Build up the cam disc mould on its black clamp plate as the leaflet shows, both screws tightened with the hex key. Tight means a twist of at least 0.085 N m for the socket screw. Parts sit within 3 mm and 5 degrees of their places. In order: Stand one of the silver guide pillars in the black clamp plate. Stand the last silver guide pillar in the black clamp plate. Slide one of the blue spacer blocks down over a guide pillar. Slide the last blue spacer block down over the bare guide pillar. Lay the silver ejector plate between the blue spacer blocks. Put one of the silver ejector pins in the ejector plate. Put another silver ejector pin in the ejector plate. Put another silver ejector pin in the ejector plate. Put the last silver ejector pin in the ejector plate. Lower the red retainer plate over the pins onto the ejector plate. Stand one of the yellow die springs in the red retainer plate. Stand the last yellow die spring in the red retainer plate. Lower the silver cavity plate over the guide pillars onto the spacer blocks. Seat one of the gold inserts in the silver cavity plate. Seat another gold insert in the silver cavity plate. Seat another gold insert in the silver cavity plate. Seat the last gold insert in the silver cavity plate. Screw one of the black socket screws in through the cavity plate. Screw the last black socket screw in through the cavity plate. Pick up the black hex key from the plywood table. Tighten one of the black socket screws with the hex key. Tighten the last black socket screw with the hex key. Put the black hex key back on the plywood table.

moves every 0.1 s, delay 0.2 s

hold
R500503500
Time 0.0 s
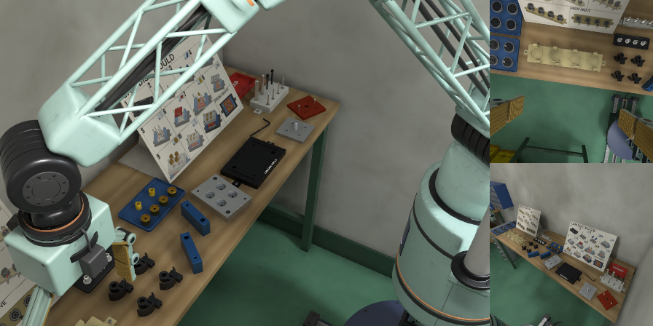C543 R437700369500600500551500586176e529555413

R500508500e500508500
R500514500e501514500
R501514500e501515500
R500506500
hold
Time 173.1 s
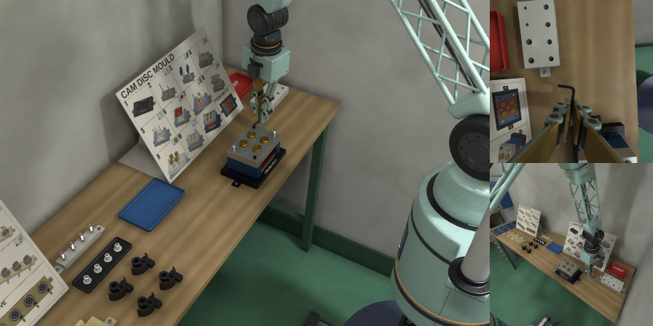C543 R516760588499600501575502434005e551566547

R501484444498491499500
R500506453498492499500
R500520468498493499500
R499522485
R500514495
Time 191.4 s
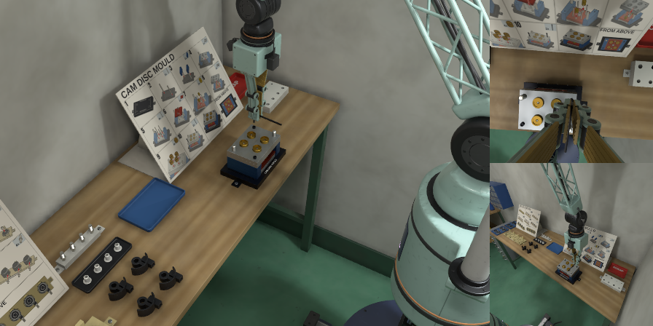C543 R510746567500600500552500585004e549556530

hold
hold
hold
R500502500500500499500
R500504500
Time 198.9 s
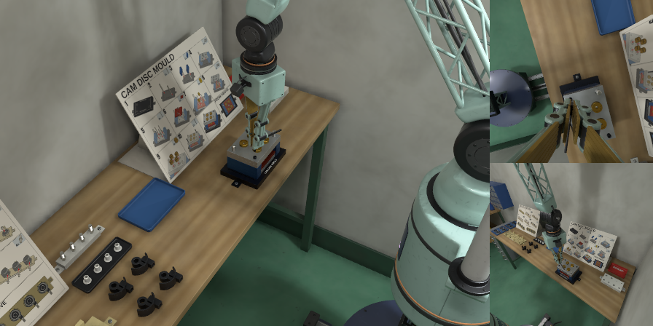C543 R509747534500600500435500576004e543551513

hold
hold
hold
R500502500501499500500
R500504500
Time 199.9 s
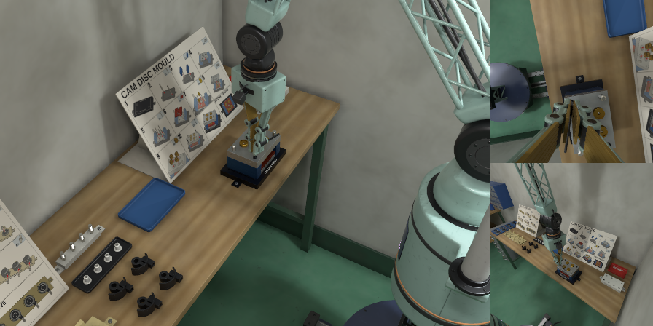C543 R509750534500600500436500577004e541553514

R501501499499540501500
R500501499499540500500
R500501499499538499500
R500501499500524499500
hold
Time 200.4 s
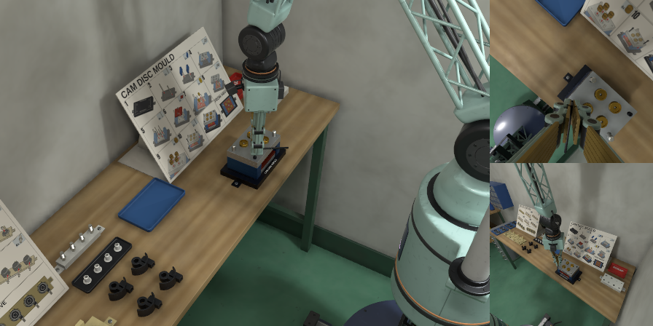C543 R510750533500600500508500600004e541553514

hold
hold
R499501500499516498500
R499501499500533499500
R500501499501540501500
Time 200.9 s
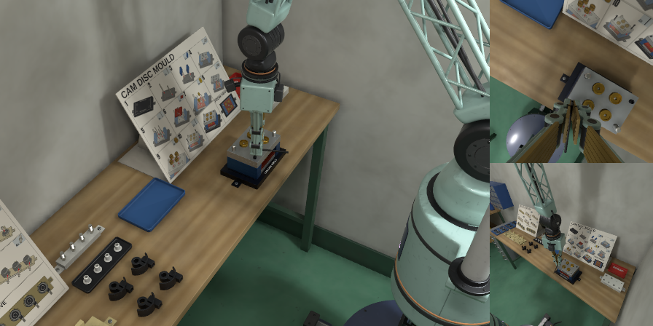C543 R510750533501600500524500597004e541553514

R500501499500537501500
R499501499499523500500
hold
R500501500500501500500
hold
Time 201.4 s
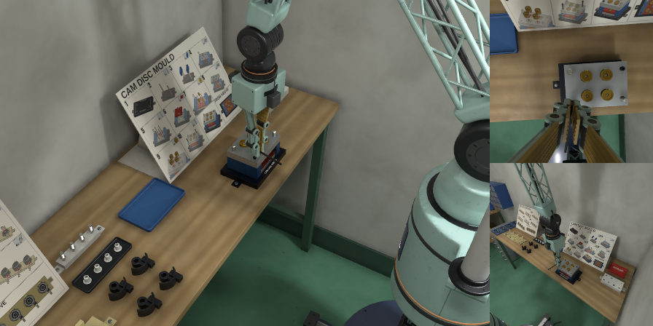C543 R509750533500600500568500573004e541553514

hold
R499500500499516499500
R499500499500533499500
R499501499501539500500
R499500499500536500500
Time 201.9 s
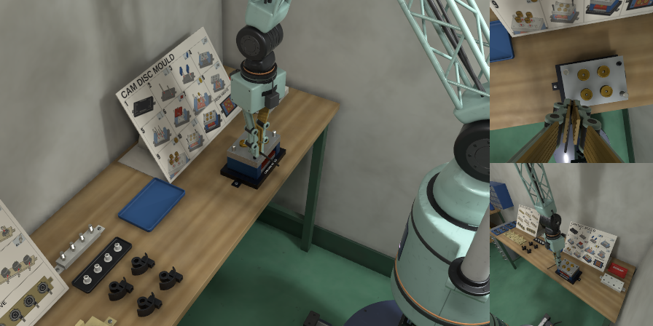C543 R509750533500600500579500561004e541553514

R499500500499523500500
R500500500498509500500
hold
hold
R499500500501516499500
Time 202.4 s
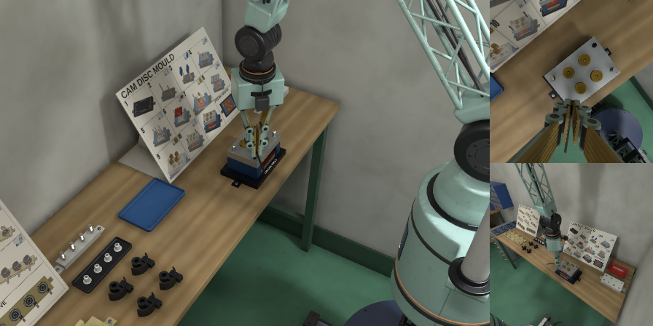C543 R509750533500600499597500523004e540554514

R499500500500533498500
R498500500499540500500
R499500500500537501500
R500500500501523501500
R500500500501508500500
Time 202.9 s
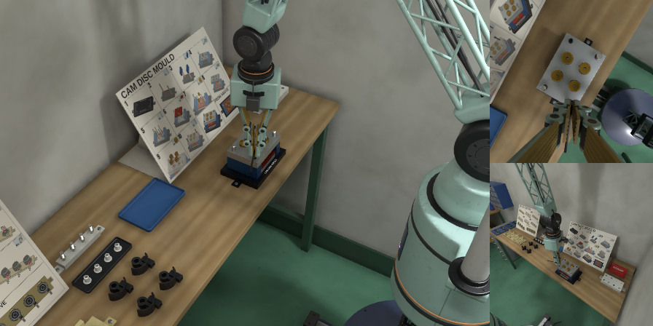C543 R509750533501600499597499478004e540554513

hold
R500500500499500500500
hold
hold
R500500500500516500500
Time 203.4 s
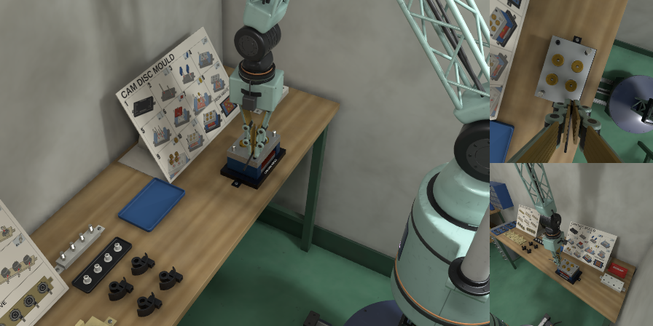C543 R509750533500600500594500465004e540554513

R499500501499533500500
R499500501499540500500
R499500501500537500500
R500500500501523500500
R500500500
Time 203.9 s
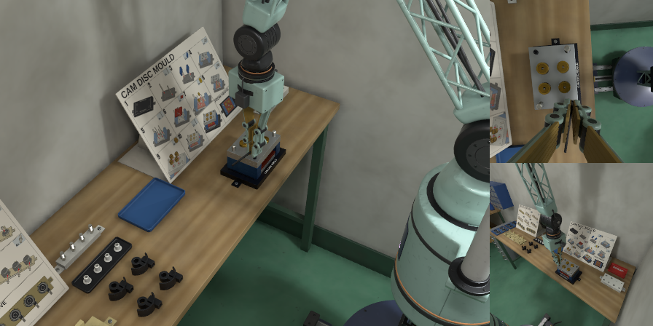C543 R508750533500600499564499423004e540554514

hold
R500500500499500500500
R500500500500501500500
hold
hold
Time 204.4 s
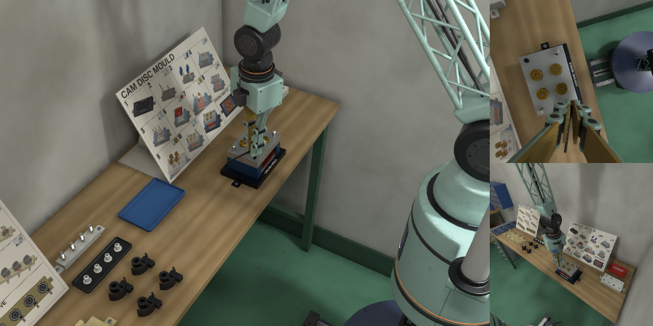C543 R508750533500600499558499419004e540554514

R500500500500516500500
R500500501499533500500
R500500501500540500500
R500500501500537500500
R500500501501523500500
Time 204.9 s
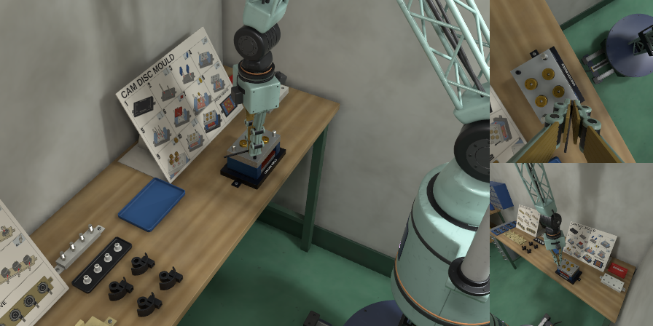C543 R508750533500600500530500405004e540554514

hold
R500500500500501500500
hold
hold
R500500500500509500500
